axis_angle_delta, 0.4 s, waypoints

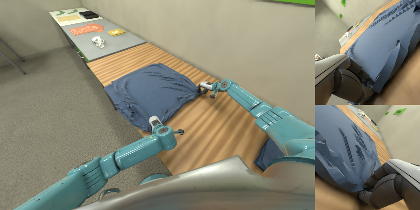R 582 -466 25, 18 3 -98, 96 21 18, 0, tips 16 43 122, 20 57 125, 3 56 124. L 401 -76 25, 18 4 -98, -96 -21 -18, 0, tips 12 -44 122, 21 -55 125, 4 -57 126. Base. Head -15 52. Camera 130 -19 590, 59 -16 -79, -26 -97 0

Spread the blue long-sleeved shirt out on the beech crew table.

right position: -0.2 -0.1 -0.2; rotation: -0.12 0.98 0.13 3.5; gripper: 1.9; thumb: -0.1 -1.5 0.2; index: 0.0 1.1 0.0; middle: 0.1 1.2 0.1
left position: -0.2 -0.1 -0.1; rotation: -0.16 0.97 0.18 3.7; gripper: 1.8; thumb: 0.3 1.7 0.2; index: 0.1 -1.2 0.0; middle: 0.0 -1.1 0.0
base: 0.0 0.0 0.0
